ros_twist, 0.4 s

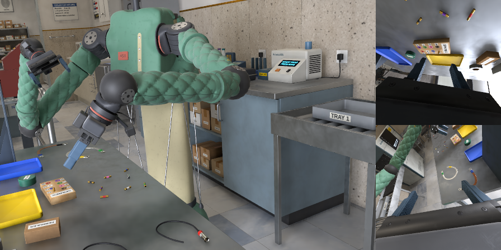R 599 -72 249, 35 79 -51, 73 -57 -37, 110. L 1014 353 97, 35 -53 -77, 83 55 0, 60. Camera 1652 966 374, -88 -41 -25, -40 91 -7

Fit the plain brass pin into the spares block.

right_twist: {linear: {x: 0.001, y: 0.001, z: 0.000}, angular: {x: 0.00, y: 0.00, z: 0.00}}
right_gripper: {position: 0.110}
left_twist: {linear: {x: -0.004, y: 0.009, z: 0.009}, angular: {x: 0.00, y: 0.00, z: 0.00}}
left_gripper: {position: 0.060}
